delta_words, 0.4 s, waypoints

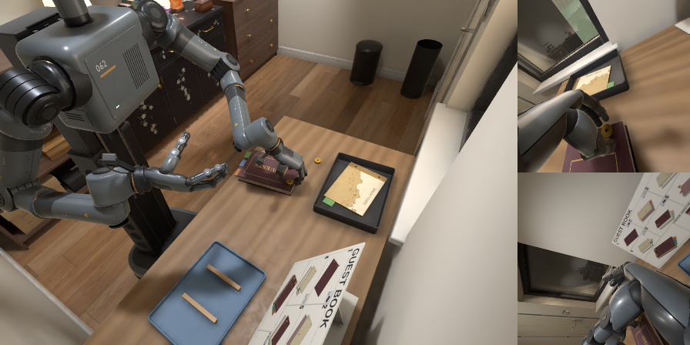R -149 449 481, 66 -21 72, 74 38 -56, 96, tips 17 -13 122, 29 106 123, 6 107 125, -18 107 121. L 71 762 663, -4 100 -2, -99 -4 10, 33, tips 17 -22 124, 26 -71 125, 6 -71 125, -13 -40 67. Camera 812, -4 73 68, 100 5 0

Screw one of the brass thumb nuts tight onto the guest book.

R right 0 L right 4 down 1 near 1 tipaway 1 ccw 52 tipleft 1 close 1t500500500i500500500m500500500r500500500
